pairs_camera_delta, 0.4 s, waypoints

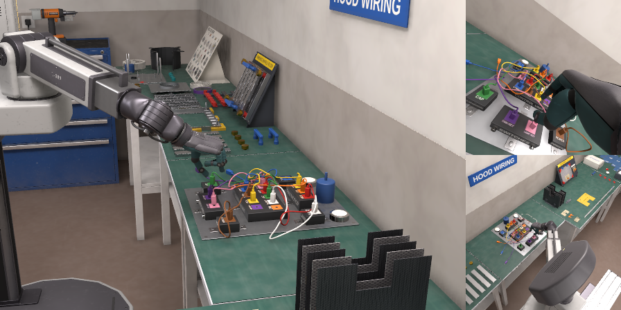R -52 40 1579, 18 85 50, 96 -26 10, 12, tips 15 26 122, 15 69 123, 6 36 87, -8 32 78, -19 32 71. Base. Camera 678, 0 -95 -33

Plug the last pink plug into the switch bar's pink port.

position x=+0 y=+7 z=+6 rotation rx=+2.2 ry=+10.3 rz=+1.8 grip=-1 thumb thumb_x=+0 thumb_y=+0 thumb_z=-1 index index_x=+0 index_y=+1 index_z=+0 middle middle_x=+0 middle_y=+0 middle_z=+0 ring ring_x=+0 ring_y=+0 ring_z=+0 little little_x=+0 little_y=+0 little_z=+0 | base forward=+0 left=+0 turn_left=+0.0
